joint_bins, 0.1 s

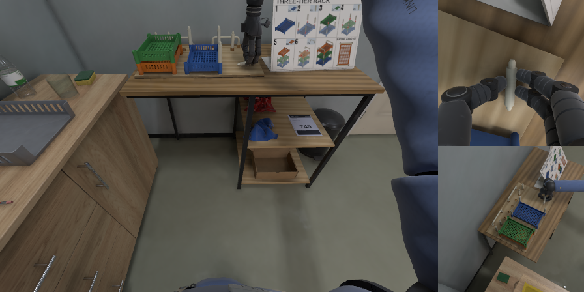R joints 120 7 -142 52 -72 51 -67, 1014 -189 46, 0 -1 -100, -96 -27 1, 12, tips 0 -18 176, 15 17 177, -15 17 178. Torso joints 403. Base. Camera 137 -7 379, 69 -3 -72, -5 -100 0

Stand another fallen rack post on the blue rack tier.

129 127 127 127 127 130 127 0 128 128 128 128 128 128 128 128 128 128 128 128 128
